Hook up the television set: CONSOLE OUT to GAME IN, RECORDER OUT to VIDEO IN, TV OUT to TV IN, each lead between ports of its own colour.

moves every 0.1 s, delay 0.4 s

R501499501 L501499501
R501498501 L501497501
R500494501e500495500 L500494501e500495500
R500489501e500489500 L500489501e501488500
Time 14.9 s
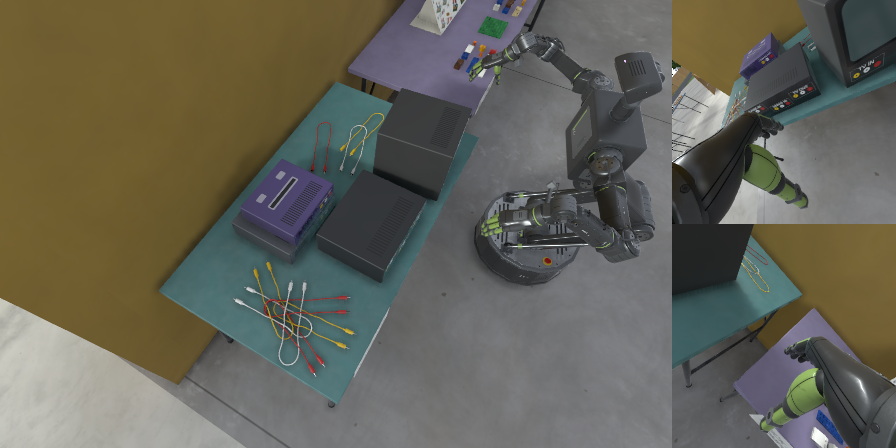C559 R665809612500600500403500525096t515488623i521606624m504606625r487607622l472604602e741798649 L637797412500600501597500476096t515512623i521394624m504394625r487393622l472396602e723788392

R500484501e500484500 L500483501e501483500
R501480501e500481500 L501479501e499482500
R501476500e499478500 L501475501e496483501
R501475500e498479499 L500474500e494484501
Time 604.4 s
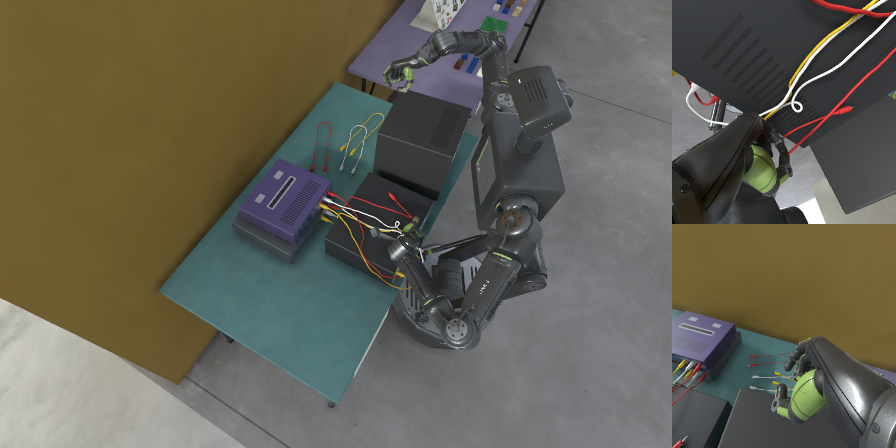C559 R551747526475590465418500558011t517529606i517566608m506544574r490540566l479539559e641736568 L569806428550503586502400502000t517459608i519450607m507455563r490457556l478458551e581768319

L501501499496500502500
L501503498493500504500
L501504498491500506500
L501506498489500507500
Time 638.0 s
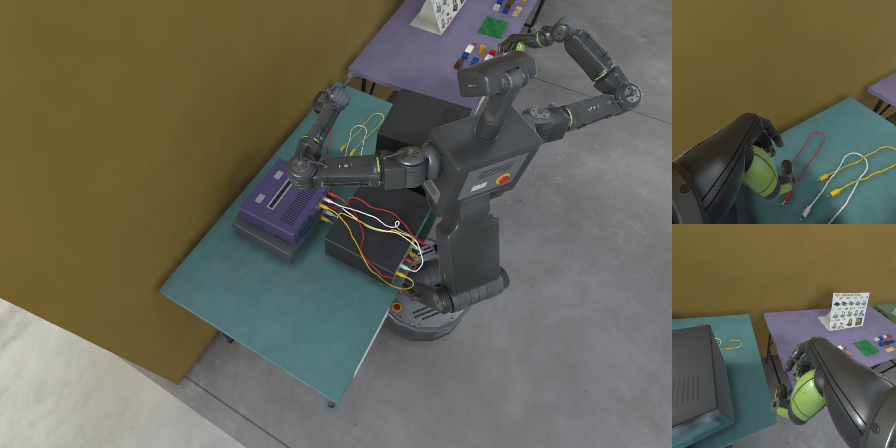C559 R652746562460591485463499593011t517529606i517565608m506543574r490540566l479539559e731735499 L494780535524592530580498440011t518472606i518435607m506456574r490460566l479461559e475744433

L499536533499486500500e515518541
L499538531499486500500e518517541
L499540526500487501500
L499544520500489501500
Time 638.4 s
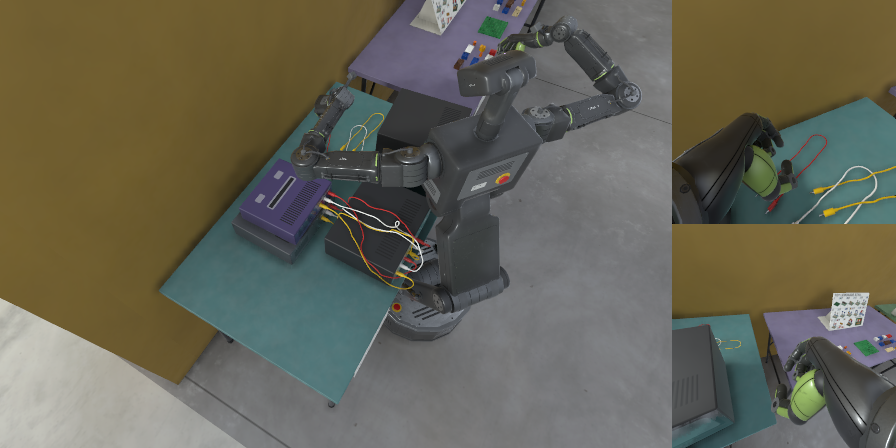C559 R652747562461591485463500593011t517529606i517565608m506543574r490540566l479539559e731735499 L494797550519593531590497456011t518472606i518435607m506456574r490460566l479461559e479754453

L499547512500492500500
L499548506500494500500
L499547502500496500500e515519510
L500543501500498500500e514516508
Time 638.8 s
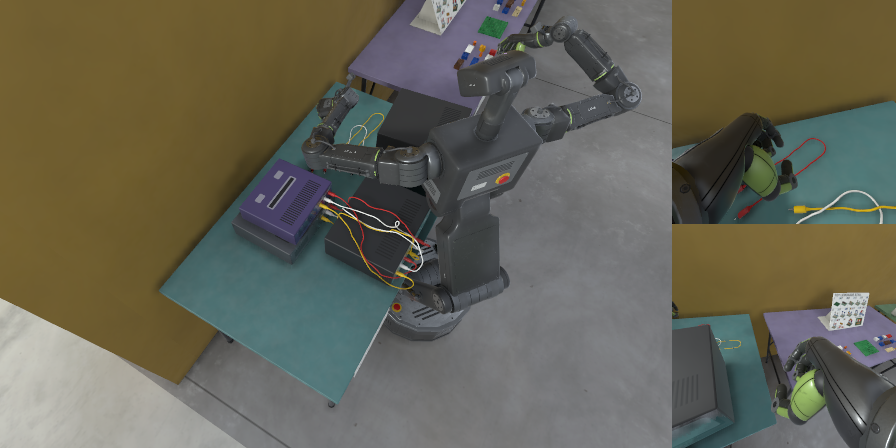C559 R653747562461591485463500593011t517529606i517565608m506543574r490540566l479539559e731735499 L494814563512594533596497474011t518472606i518435607m506456574r490460566l479461559e488763468

L499534500e512514506
L499527499501499500500e509512503
L499514499
L500503499
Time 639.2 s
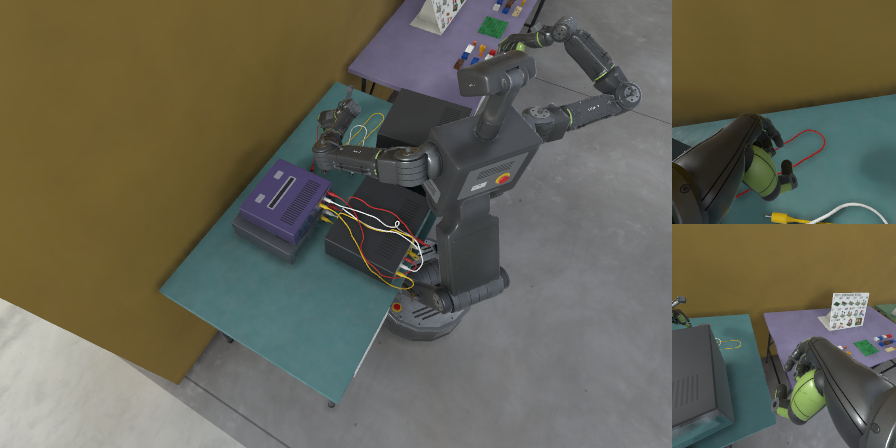C559 R653747562460591485463499593011t517529606i517565608m506543574r490540566l479539559e731735499 L494835566510594533598496481011t518472606i518435607m506456574r490460566l479461559e494772473

L500498499500500500500
hold
hold
hold
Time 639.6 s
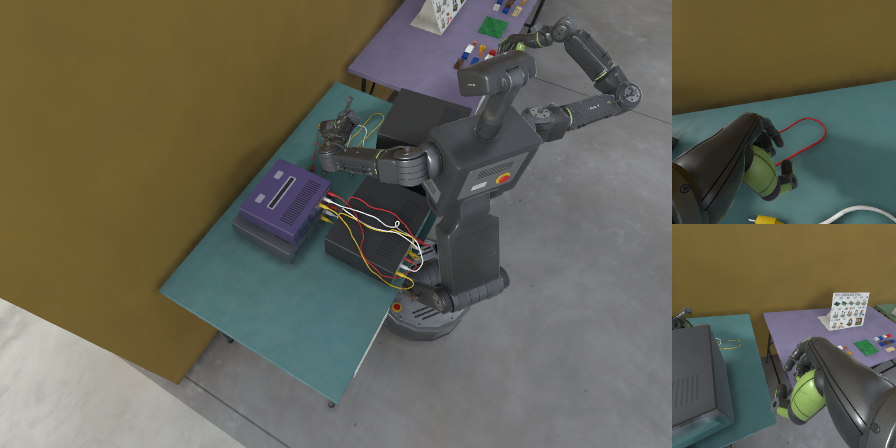C559 R653747562460591485463500593011t517529606i517565608m506543574r490540566l479539559e731735499 L493845566509594534598497482011t518472606i518435607m506456574r490460566l479461559e497775474

L499501504
L499503509
L499504512
L499506512
L499509508
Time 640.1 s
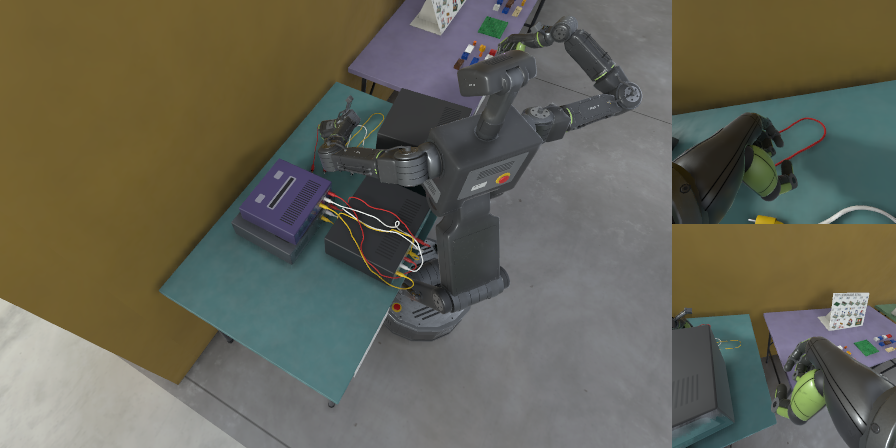C559 R653747562460591485463499593011t517529606i517565608m506543574r490540566l479539559e731735499 L493845566509594533598497482011t518472606i518435607m506456574r490460566l479461559e497775474

L499510503500499500500
L499509500
L499507498
L500505498
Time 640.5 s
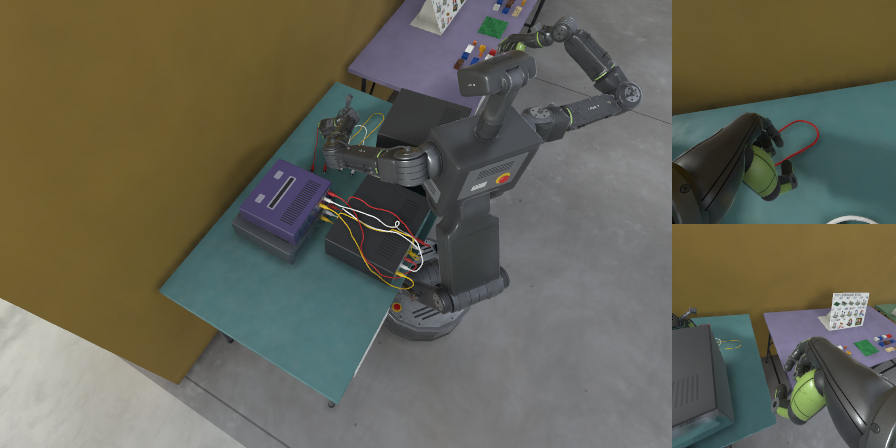C559 R653747562460591485463500593011t517529606i517565608m506543574r490540566l479539559e731735499 L493848572510594533598496482011t518472606i518435607m506456574r490460566l479461559e502776479

L500504499
hold
hold
hold
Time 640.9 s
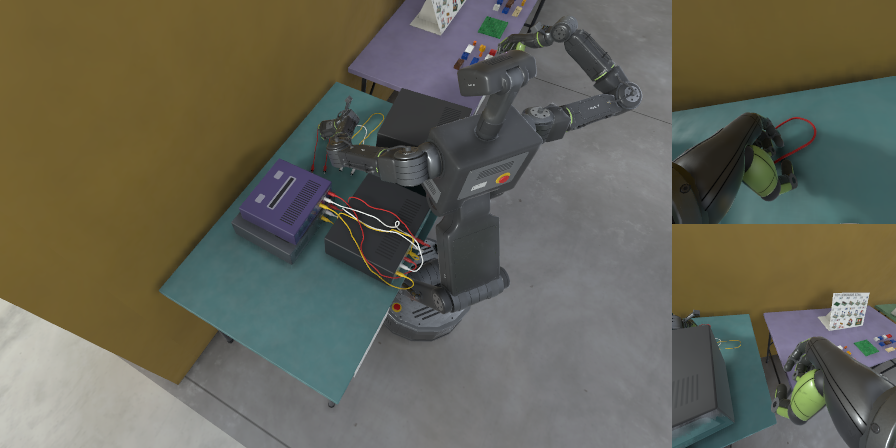C559 R653747562460591485463500593011t517529606i517565608m506543574r490540566l479539559e731735499 L493852572509594533598496483011t518472606i518435607m506456574r490460566l479461559e504778480

hold
hold
hold
L499499499
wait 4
L500501499
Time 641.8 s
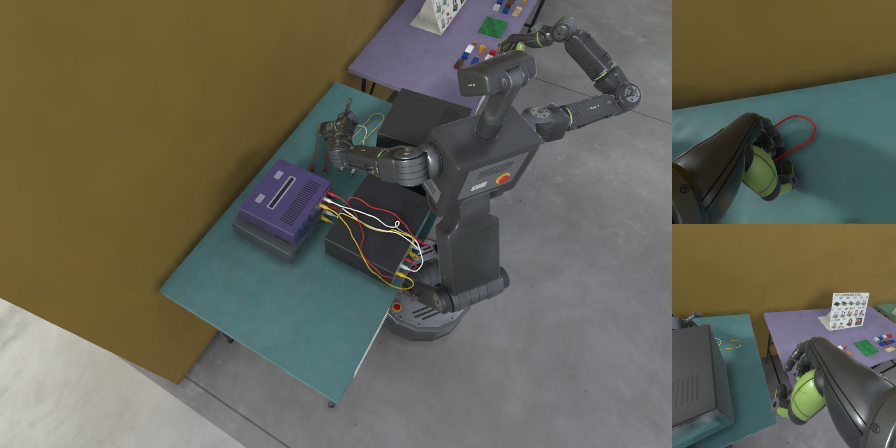C559 R653747562460591485463499593011t517529606i517565608m506543574r490540566l479539559e731735499 L493853572509594533598496483011t518472606i518435607m506456574r490460566l479461559e505778480

L500502499
L499503499
L500504499i500500501
L500499499
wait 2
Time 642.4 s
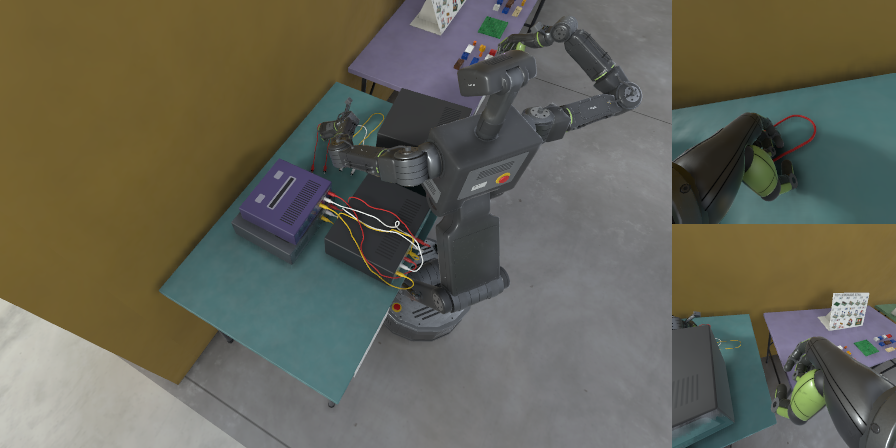C559 R653747562460591485463499593011t517529606i517565608m506543574r490540566l479539559e731735499 L493853572509594533598497483011t518472606i518435607m506456574r490460566l479461559e505779480

Li499499501
hold
hold
Lt499495500i500504501
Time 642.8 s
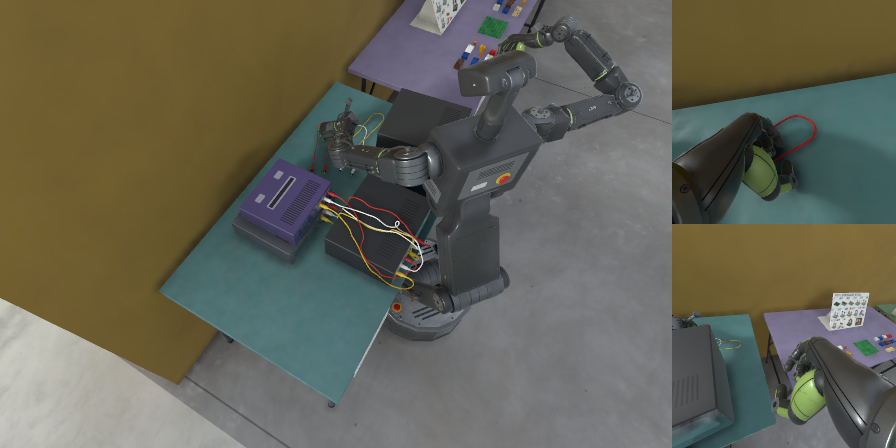C559 R653747562460591485463500593011t517529606i517565608m506543574r490540566l479539559e731735499 L493853572509594533598497483011t518472606i518435607m506456574r490460566l479461559e505779480

L500500498t500495500i501505500
Lt500496500i501505500
Lt500498500i501505500
L500500499i500505500
Lt500498500i500505500
Lt500497500i500505500
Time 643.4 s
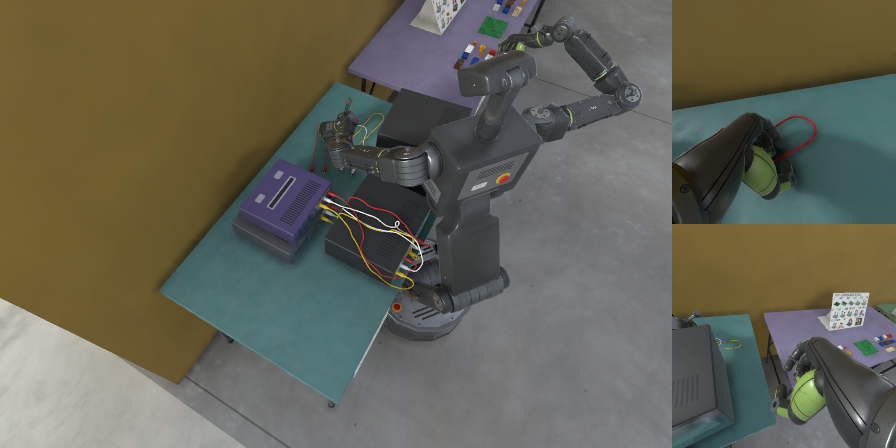C559 R653747562460591485463499593011t517529606i517565608m506543574r490540566l479539559e731735499 L493853572509594533598497483005t517468606i518439608m506456574r490460566l479461559e505779480

L500500499t500497500i500505500
Lt500497500
Lt500497500i501504500
Lt500497500i501504499
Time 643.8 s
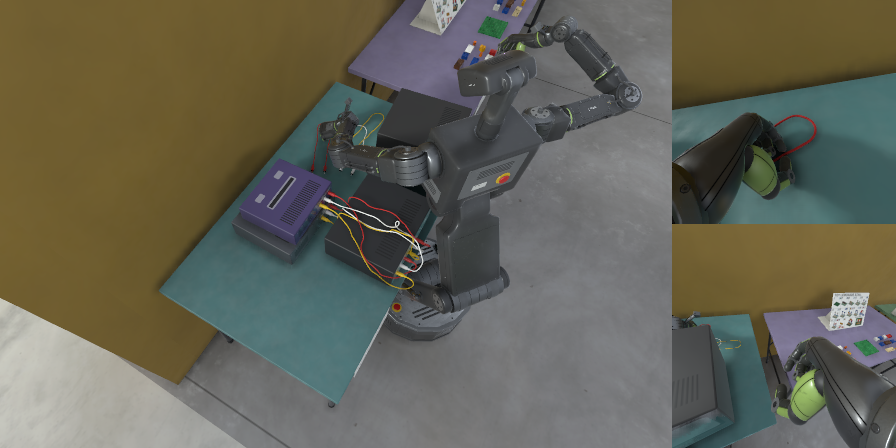C559 R653747562460591485463499593011t517529606i517565608m506543574r490540566l479539559e731735499 L493853572509594533598497483001t517466606i519444608m506456574r490460566l479461559e505779480

Lt500496500i501504499
Lt500498500i500501500
Lt501494496i501506496m500500499r500500499l500500499
Lt501487492i502513491m500500497r500500497l501500498
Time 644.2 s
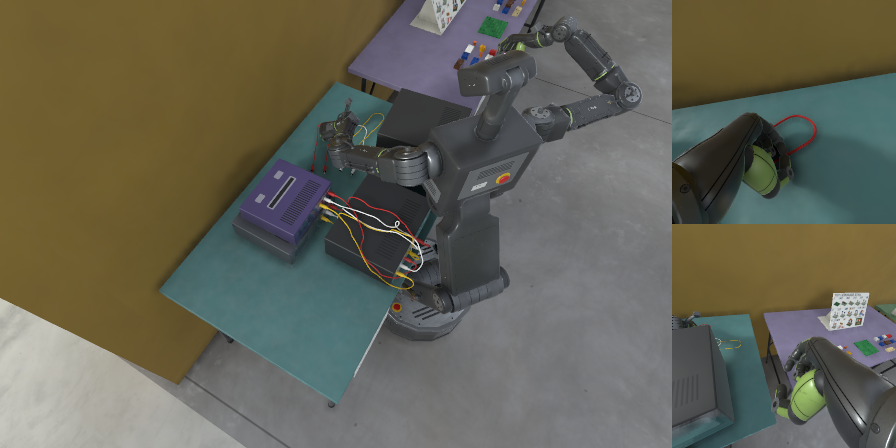C559 R653747562460591485463499593011t517529606i517565608m506543574r490540566l479539559e731735499 L493853572509594533598496483000t518462606i519448608m506456574r490460566l479461559e505779480

Lt502481487i503517486l501500497
Li503517487m500500497r500500497
Lm500500497r500500497l501500497
Lm500500497r500500497
Lm500500497r500500497l500500498
Lm500500497r500499497l500500498
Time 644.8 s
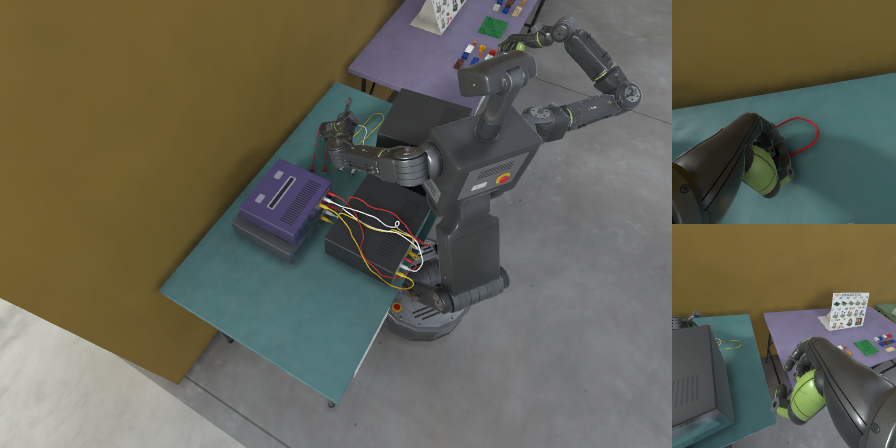C559 R653747562460591485463500593011t517529606i517565608m506543574r490540566l479539559e731735499 L493853572509594533598496483000t518461607i520449608m506456572r490460564l479461557e505779480

Lm500500497l500499498
Lm500500497r500499498
Lm500500497r500499498l500499499
Lm500499498l500499499
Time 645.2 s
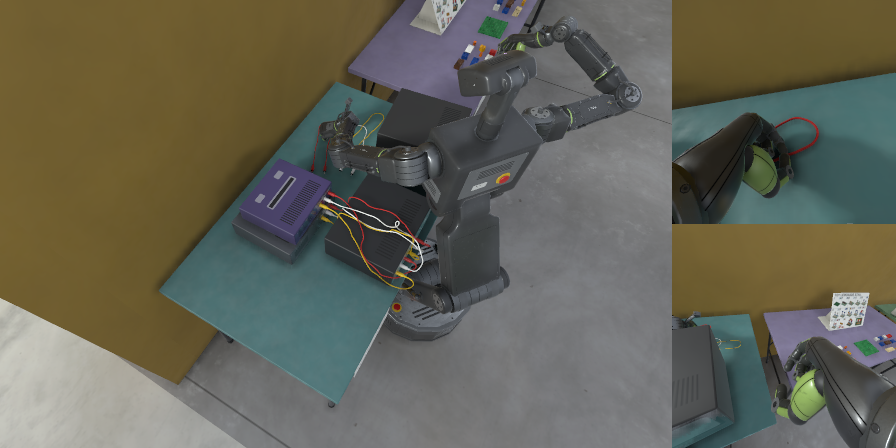C559 R653747562460591485463499593011t517529606i517565608m506543574r490540566l479539559e731735499 L493853572509594533598496483000t518461607i519449608m506456568r490460560l479461554e505779480

L499493498500501500500m500499498r500499498
L499485497501501500500l500499499
L498477496502501501500t502484490i503514489r499499499
L499471495502502501500t501489493i502510493m500500499r499499499l500499499
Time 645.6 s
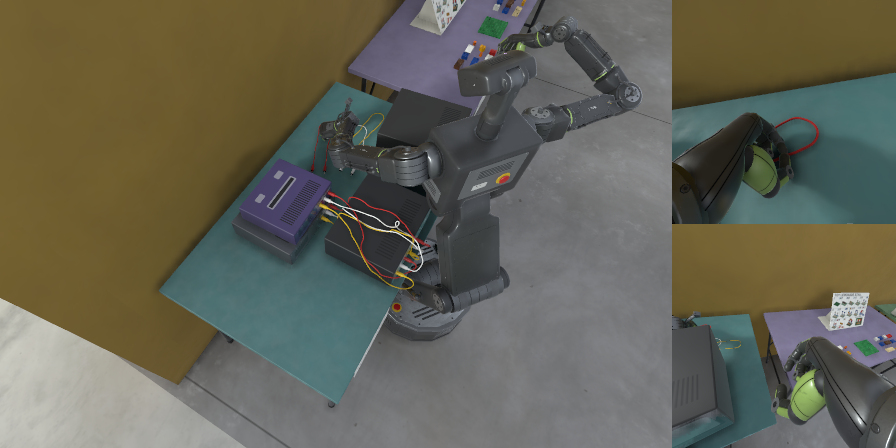C559 R653747562460591485463499593011t517529606i517565608m506543574r490540566l479539559e731735499 L493853572509594533598496483000t518461607i519449608m506456564r490459558l479460552e505779480

L498464493502504501500t501491494i502509494
L497457492503505501500t501490494e477481484
L497454491503505501500t501487493i502511492m500500501r500499500e478479484
L498453491503505501500t502486491i503513490e480480483
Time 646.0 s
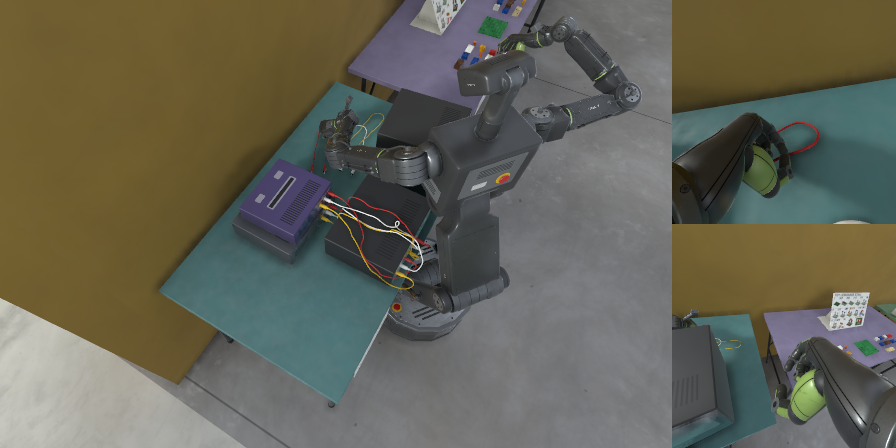C559 R653747562460591485463500593011t517529606i517565608m506543574r490540566l479539559e731735499 L493847571509593534598497481000t518462607i519449608m506455562r490458556l478459551e500776477

L499453491504505501500t502484490i503514489e483482484
L499453491504506501500t502482489i503516488e484481483
L500453492504506501500t503481487i504517486e486481485
L500454493504506501500e488482486
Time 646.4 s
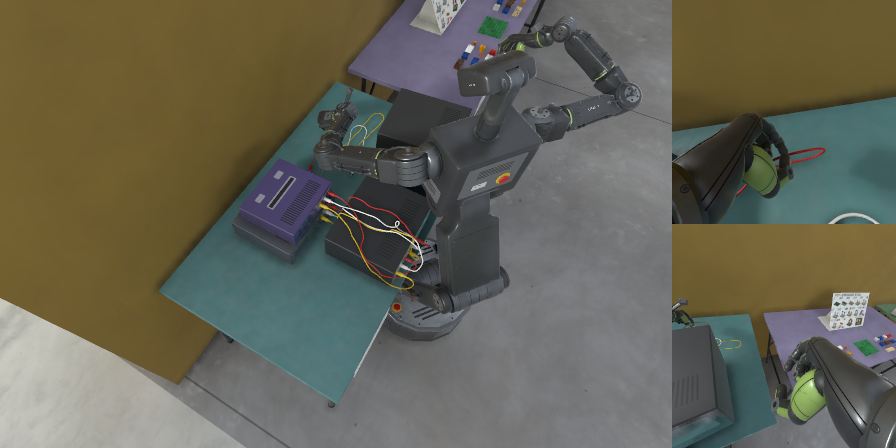C559 R653747562460591485463499593011t517529606i517565608m506543574r490540566l479539559e731735499 L492828568510592538597500474000t518462607i519449608m506455562r490457556l478458551e490768469

L501454494505506501500t502484490i503515489e490484487
L502453494505506501500e491484487
L503453494505506501500t501488492i502512492m500500499e492483489
L503454495505506501500t501490494i502509494e493485489
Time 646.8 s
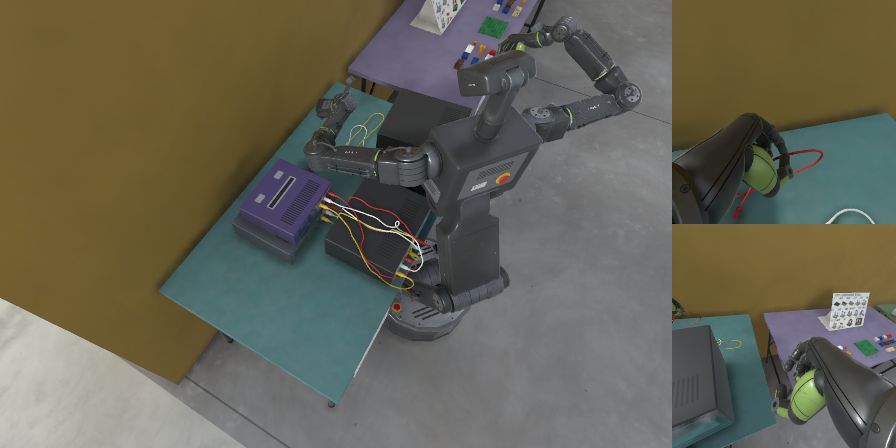C559 R653747562460591485463499593011t517529606i517565608m506543574r490540566l479539559e731735499 L492810566511590542595503468000t518461607i519449608m506455563r490457556l478458551e485761464

L504454496506507501500e494485490
L505453497506507500500
L507454499506507500500m500500501
L510455502506507500500
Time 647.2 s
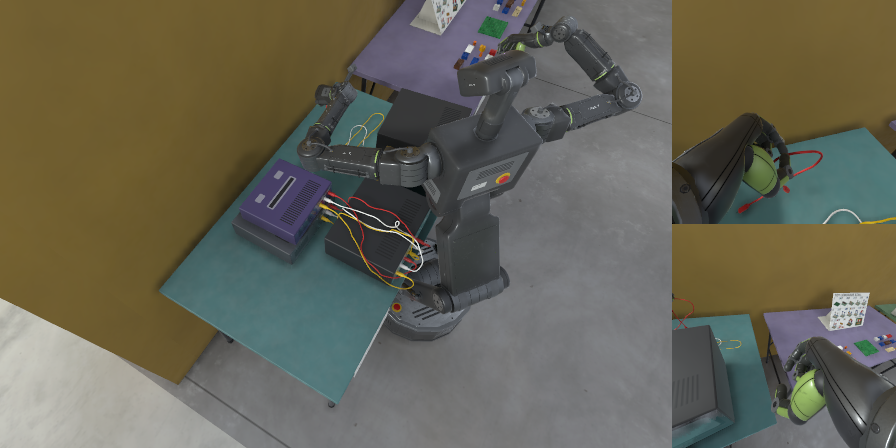C559 R652747562460591485463500593011t517529606i517565608m506543574r490540566l479539559e731735499 L493790564514587547591508460000t518461607i520449608m506455563r490457556l478458551e481754458

L513456505506508501500
L515458508506508500500e501488507
L518460512506508500500e503488512
L520462515506508500500e505487517
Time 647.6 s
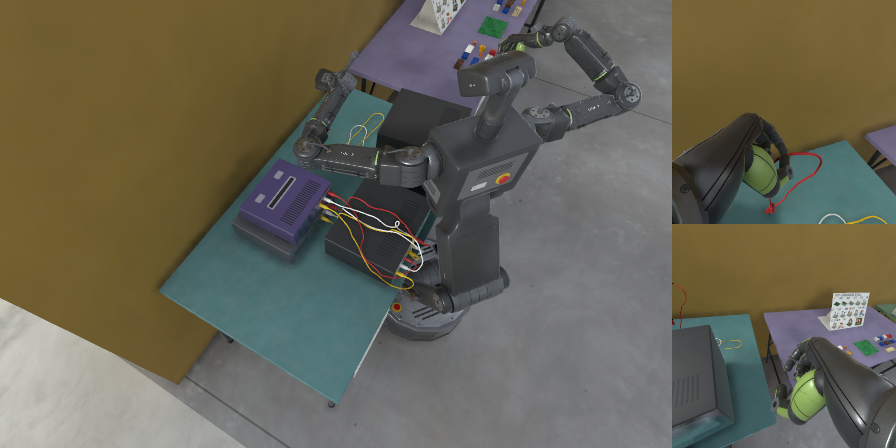C559 R652747562460591485463499593011t517529606i517565608m506543574r490540566l479539559e731735499 L496767563519582554586513450000t518462607i519449608m506455562r490457556l478458551e478747455

L522464517506508500500
L523466518505508500500
L525466520505508499500
L526469521505508499500
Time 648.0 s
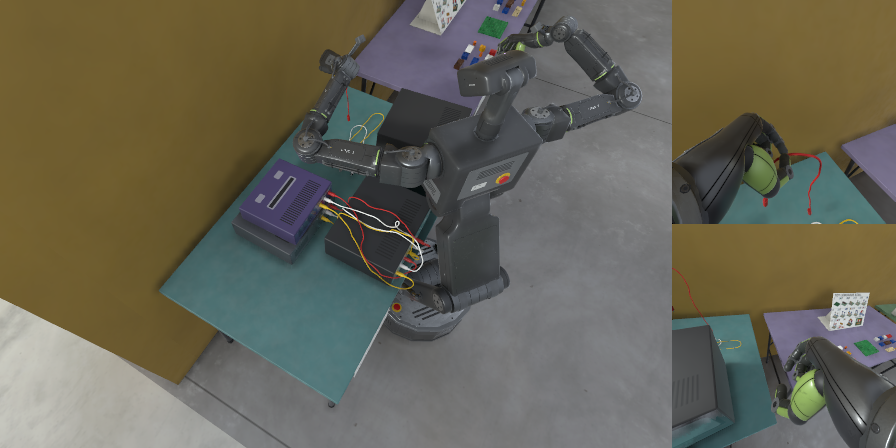C559 R652747562460591485463499593011t517529606i517565608m506543574r490540566l479539559e731735499 L502751567525578558580517443000t518462607i519449608m506455563r490457556l478458551e479743458

L525472521505508499500
L522475520505507499500
L518481516504505500500
L515486512503504500500
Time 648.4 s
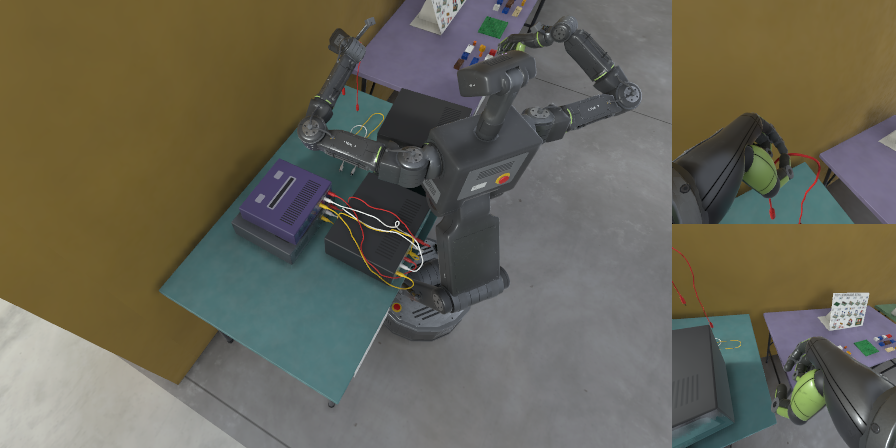C559 R653747562460591485463499593011t517529606i517565608m506543574r490540566l479539559e731735499 L514735577533573560572522434000t518462607i519449608m506455563r490457556l478458551e484737470

L508490506
hold
L499499498
hold
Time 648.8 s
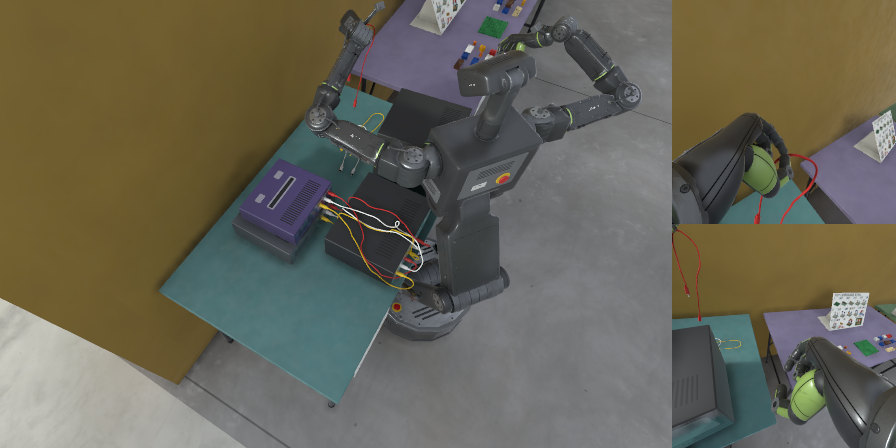C559 R653747562460591485463500593011t517529606i517565608m506543574r490540566l479539559e731735499 L524725586539569561565525429000t518462607i519449608m506455563r490457556l478458551e490734478

hold
hold
hold
hold
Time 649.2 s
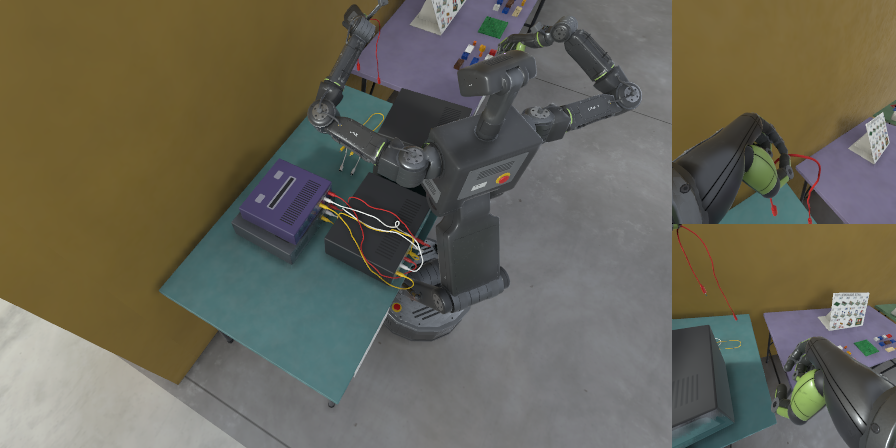C559 R653747562460591485463500593011t517529606i517565608m506543574r490540566l479539559e731735499 L526724587540568561564526428000t518462607i519449608m506455563r490457556l478458551e490734479

hold
hold
hold
hold
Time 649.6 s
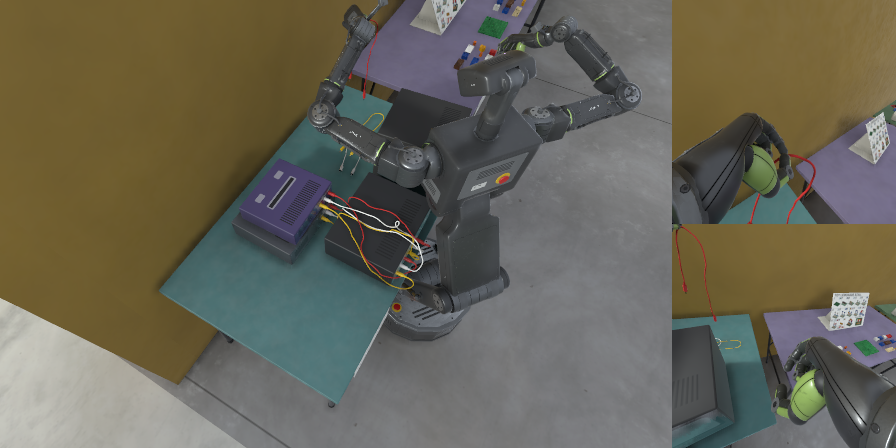C559 R653747562460591485463499593011t517529606i517565608m506543574r490540566l479539559e731735499 L526724587540568561565526428000t518462607i519449608m506455563r490457556l478458551e490734479

hold
hold
hold
hold
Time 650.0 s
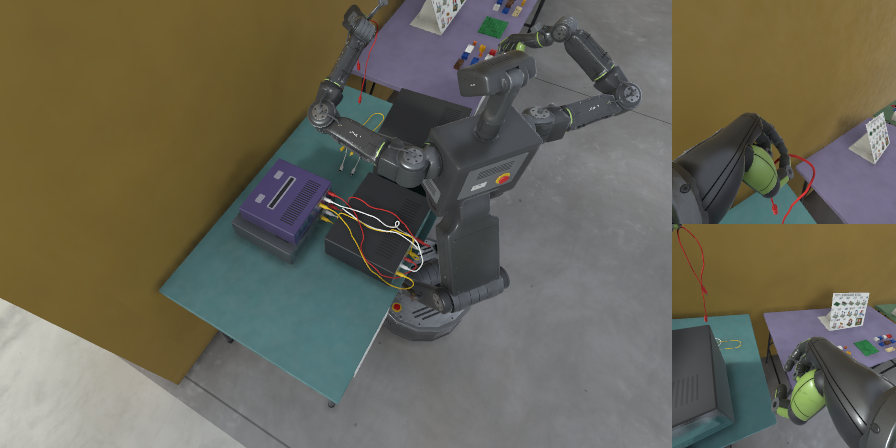C559 R653747562460591485463500593011t517529606i517565608m506543574r490540566l479539559e731735499 L526724587540568561564526428000t518462607i519449608m506455563r490457556l478458551e490734479

hold
hold
hold
hold
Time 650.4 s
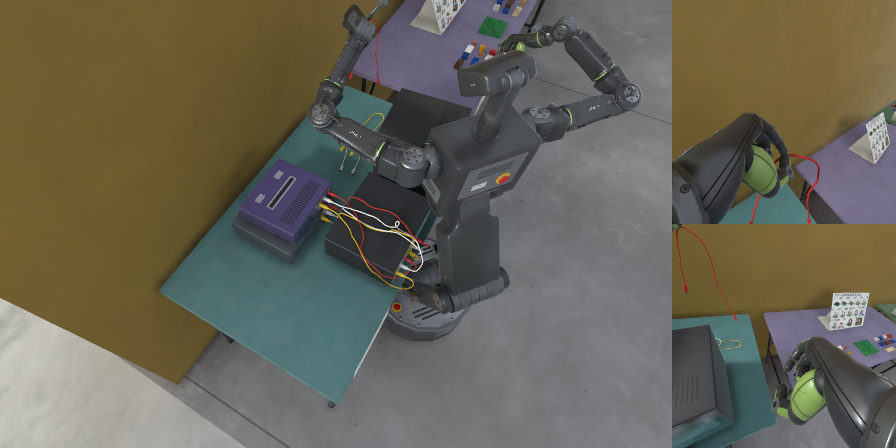C559 R653747562460591485463500593011t517529606i517565608m506543574r490540566l479539559e731735499 L526724587540568561565526428000t518462607i519449608m506455563r490457556l478458551e490734479

B499500500
B495503499
B487507498
B479512496
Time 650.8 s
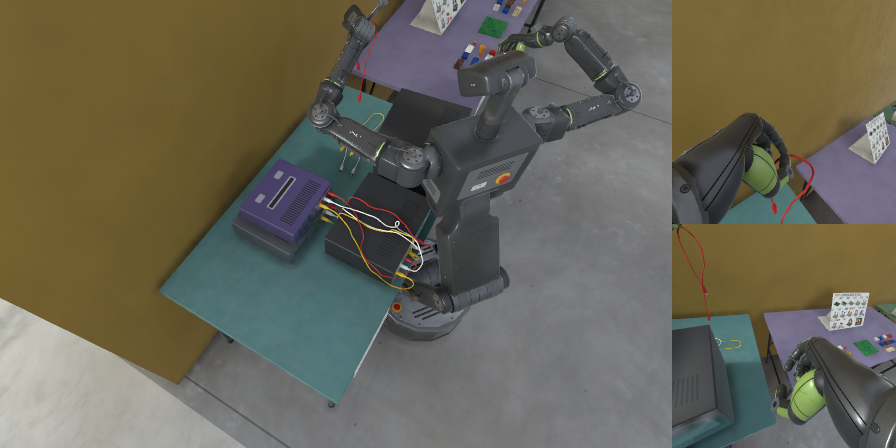C559 R653747562460591485463500593011t517529606i517565608m506543574r490540566l479539559e731735499 L526724587540568561565526428000t518462607i519449608m506455563r490457556l478458551e490734479

B471516495
B464520494
B458523494
B453526492
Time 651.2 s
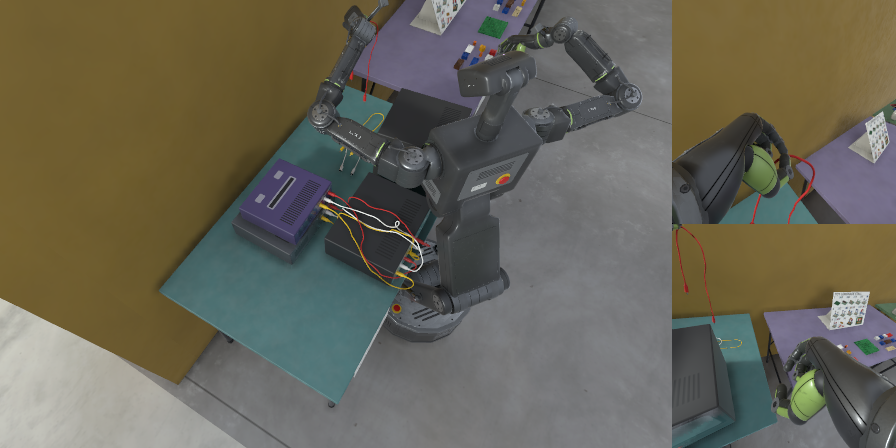C559 R653747560460590484463500593011t517529606i517565608m506543574r490540566l479539559e731735495 L526724586540569560564526428000t518462607i519449608m506455563r490457556l478458551e490734476

B449529491
B445532491
B443533491
B440533490
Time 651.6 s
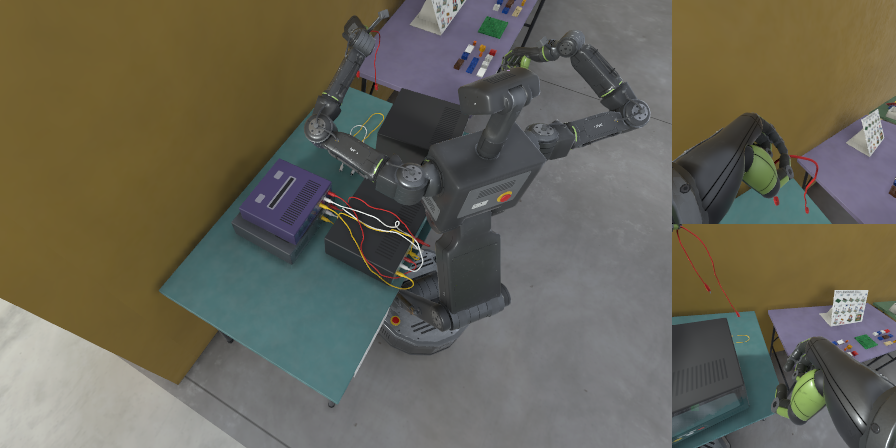C559 R652746538460591486465499594011t517529606i517565608m506543574r490540566l479539559e729735469 L526724566542568560563526427000t518462607i519449608m506455563r490457556l478458551e487734456

B439534490
B442533490
B443532490
B446530491
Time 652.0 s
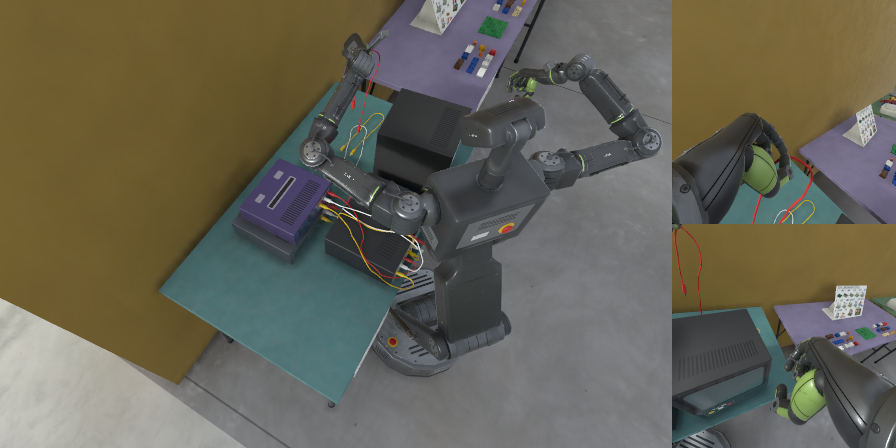C559 R651747509460591487468500595011t517529606i517565608m506543574r490540566l479539559e725735437 L525724540543568559561526425000t518462607i519449608m506455563r490457556l478458551e484734431

B449528492
B454526492
B460523493
B467518495
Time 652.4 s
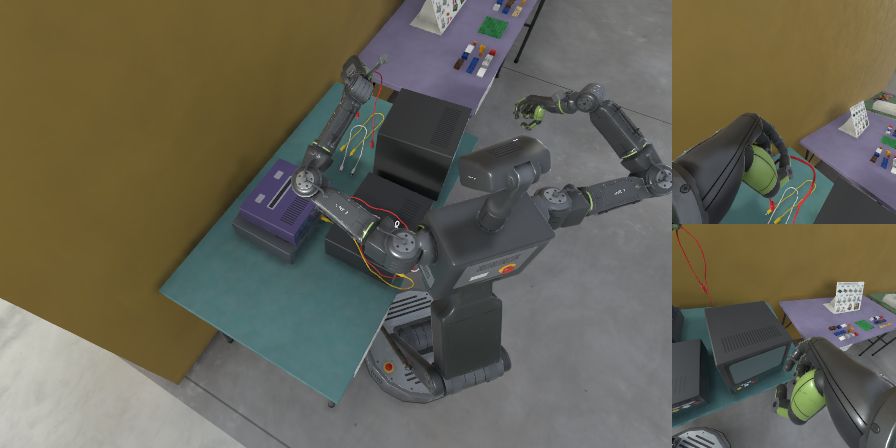C559 R649746481459591488470499595011t517529606i517565608m506543574r490540566l479539559e722735412 L525724516545568558559526423000t518462607i519449608m506455563r490457556l478458551e481734412

B474514496
B482510497
B490506498
hold
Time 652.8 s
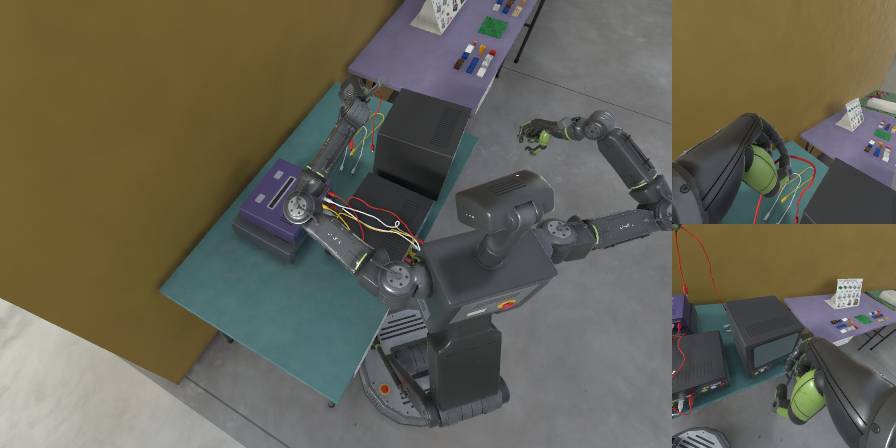C559 R646746454459591489473499596011t517529606i517565608m506543574r490540566l479539559e717735382 L523723493547568556557526422000t518462607i519449608m506455563r490457556l478458551e476734388

hold
hold
hold
hold
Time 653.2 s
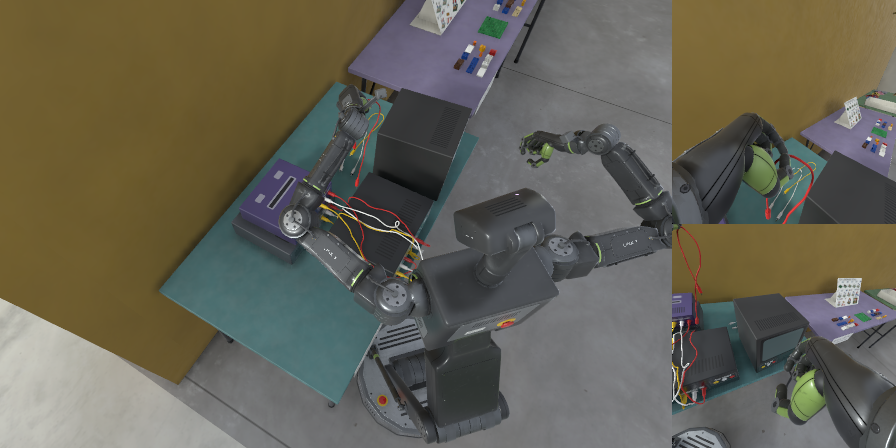C559 R645746446459591489473499596011t517529606i517565608m506543574r490540566l479539559e716735376 L522724486547568556556526421000t518462607i519449608m506455563r490457556l478458551e475734383

hold
hold
hold
hold
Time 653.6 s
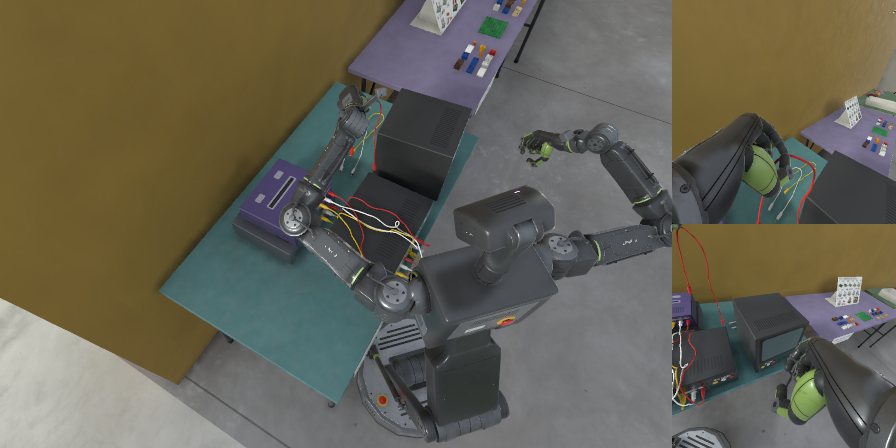C559 R646747448459591489473500596011t517529606i517565608m506543574r490540566l479539559e716735376 L522724487547569556556526421000t518462607i519449608m506455563r490457556l478458551e475734383

hold
hold
hold
hold
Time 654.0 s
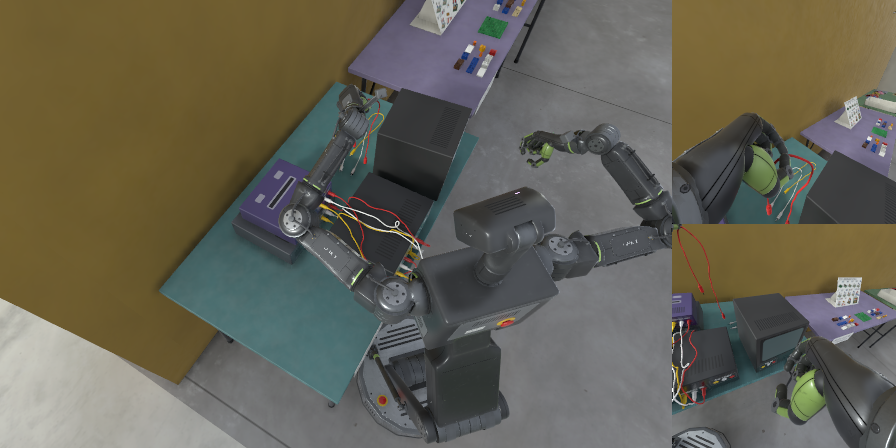C559 R645747447459591489473499596011t517529606i517565608m506543574r490540566l479539559e716735376 L522724487547568556556526421000t518462607i519449608m506455563r490457556l478458551e475734383

hold
hold
hold
hold
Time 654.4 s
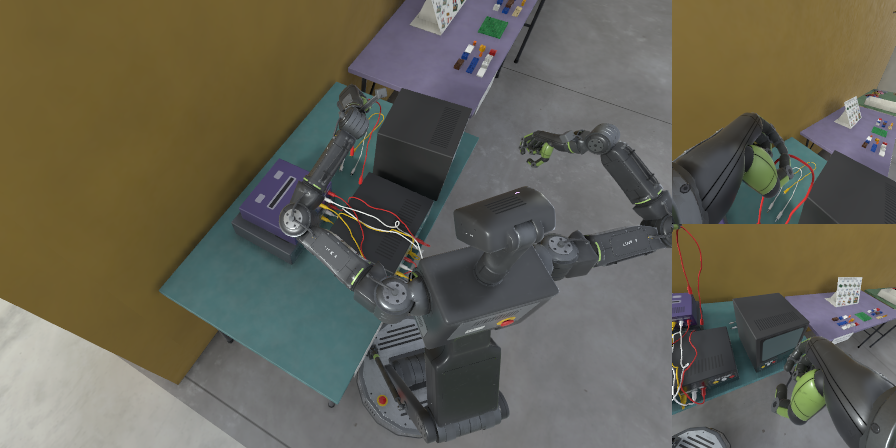C559 R645747447459591489473500596011t517529606i517565608m506543574r490540566l479539559e716735376 L522724487547568556556526421000t518462607i519449608m506455563r490457556l478458551e475734383

hold
hold
hold
hold
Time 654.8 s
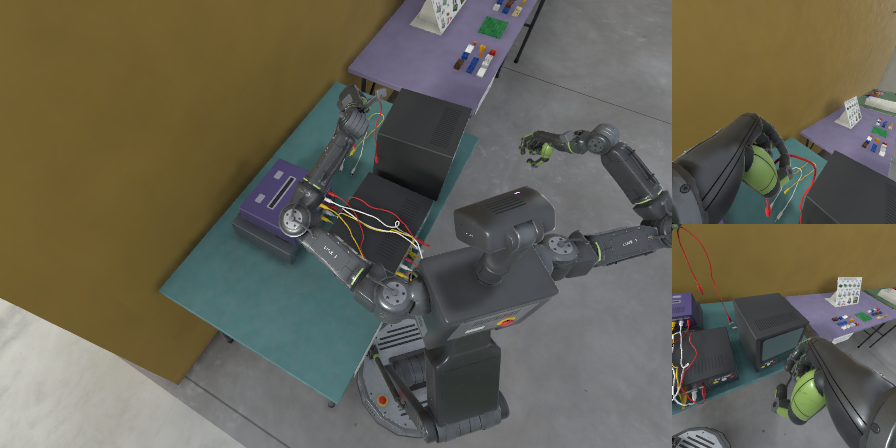C559 R645747447459591489473500596011t517529606i517565608m506543574r490540566l479539559e716735376 L522724487547568556556526421000t518462607i519449608m506455563r490457556l478458551e475734383

hold
hold
hold
hold
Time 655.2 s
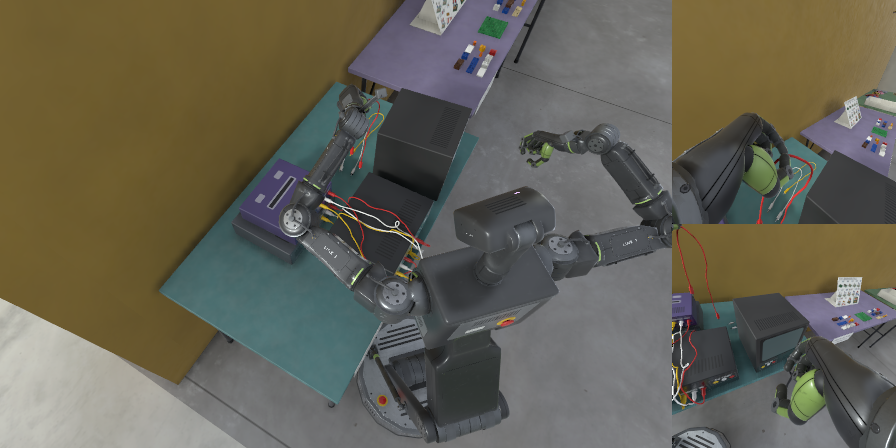C559 R645747447459591489473500596011t517529606i517565608m506543574r490540566l479539559e716735376 L522724487547568556556526421000t518462607i519449608m506455563r490457556l478458551e475734383

hold
hold
hold
hold
